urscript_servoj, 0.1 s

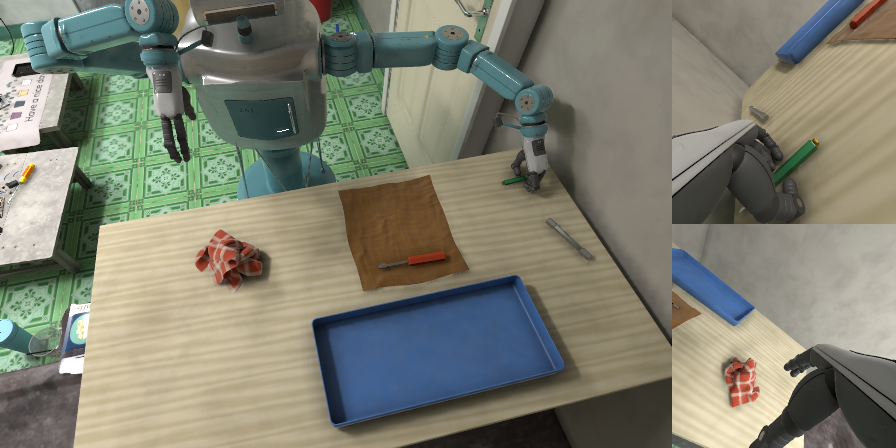R joints 150 29 -83 102 -85 98 -107, 512 -92 288, 0 0 -100, 100 0 0, 96, tips 15 -12 123, 21 106 124, 4 106 125. L joints 116 99 -98 67 104 -54 -24, 444 725 -4, 0 0 -100, -97 -23 0, 17, tips 17 -24 106, 17 -70 107, 6 -44 74. Torso joints 109. Base. Camera 1128 199 877, -54 1 -84, 4 100 -2
servoj([2.6229, 0.5116, -1.4517, 1.7833, -1.4824, 1.7059, -1.8605]) # right
rq_move(0) # right
set_thumb([0.015, -0.012, 0.123]) # right
set_index([0.021, 0.106, 0.124]) # right
set_middle([0.004, 0.106, 0.125]) # right
servoj([2.0284, 1.7320, -1.7045, 1.1648, 1.8120, -0.9431, -0.4199]) # left
rq_move(209) # left
set_thumb([0.017, -0.024, 0.106]) # left
set_index([0.017, -0.070, 0.107]) # left
set_middle([0.006, -0.044, 0.074]) # left
set_torso([0.109])
set_base([0.000, 0.000, 0.0000])

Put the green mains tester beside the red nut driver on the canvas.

servoj([2.0264, 1.7308, -1.7092, 1.1633, 1.8155, -0.9387, -0.4220]) # left
rq_move(228) # left
set_thumb([0.018, -0.029, 0.106]) # left
set_index([0.017, -0.065, 0.107]) # left
set_base([0.000, 0.000, 0.0004])
